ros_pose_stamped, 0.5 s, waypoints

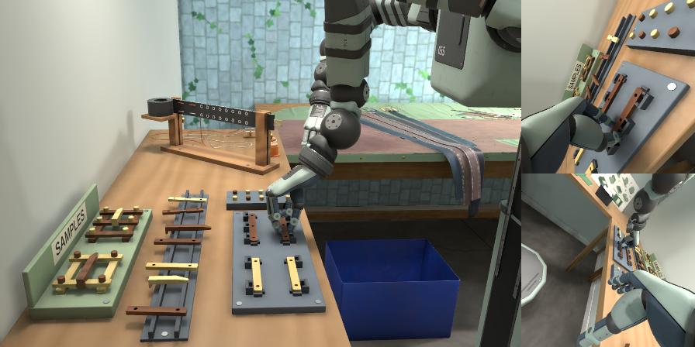R 328 -208 68, -1 0 -100, 36 93 -1, 81, tips 13 -10 103, 18 89 104, 3 90 105, -11 90 102. L 418 105 25, -2 24 -97, -99 -10 0, 1, tips 12 -29 105, 13 -49 106, 6 -37 57, -9 -35 50. Base. Camera 440 859 399, 3 -94 -34, -100 -3 1
right_pose: {position: {x: 0.3277, y: -0.2082, z: 0.0677}, orientation: {x: -0.181, y: -0.983, z: 0.002, w: 0.006}}
right_gripper: {position: 0.0806}
right_thumb: {thumb_x: 0.0125, thumb_y: -0.0104, thumb_z: 0.1033}
right_index: {index_x: 0.0177, index_y: 0.0890, index_z: 0.1043}
right_middle: {middle_x: 0.0033, middle_y: 0.0896, middle_z: 0.1053}
right_ring: {ring_x: -0.0105, ring_y: 0.0899, ring_z: 0.1022}
left_pose: {position: {x: 0.4175, y: 0.1045, z: 0.0254}, orientation: {x: -0.737, y: 0.664, z: 0.089, w: 0.083}}
left_gripper: {position: 0.0015}
left_thumb: {thumb_x: 0.0121, thumb_y: -0.0289, thumb_z: 0.1048}
left_index: {index_x: 0.0134, index_y: -0.0492, index_z: 0.1061}
left_middle: {middle_x: 0.0056, middle_y: -0.0367, middle_z: 0.0571}
left_ring: {ring_x: -0.0085, ring_y: -0.0350, ring_z: 0.0505}
base: {forward: 0.0000, left: 0.0000, turn_left: 0.000}

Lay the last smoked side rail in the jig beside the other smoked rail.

right_pose: {position: {x: 0.3279, y: -0.2089, z: 0.0670}, orientation: {x: -0.181, y: -0.983, z: -0.001, w: 0.006}}
left_pose: {position: {x: 0.4175, y: 0.1046, z: 0.0249}, orientation: {x: -0.738, y: 0.665, z: 0.081, w: 0.077}}
left_gripper: {position: 0.0045}
left_thumb: {thumb_x: 0.0119, thumb_y: -0.0265, thumb_z: 0.1051}
left_index: {index_x: 0.0132, index_y: -0.0514, index_z: 0.1062}
left_middle: {middle_x: 0.0053, middle_y: -0.0367, middle_z: 0.0572}
left_ring: {ring_x: -0.0085, ring_y: -0.0351, ring_z: 0.0504}
